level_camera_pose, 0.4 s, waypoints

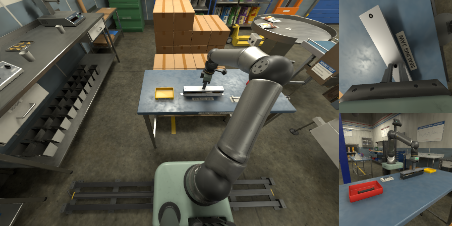R 251 555 630, 0 100 0, -31 0 -95, 16. Base. Camera 633, 0 81 58, 100 0 0
R563639408500600500469500405016 B500500500

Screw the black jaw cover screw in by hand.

R563639407500600500557500418016 B500499500
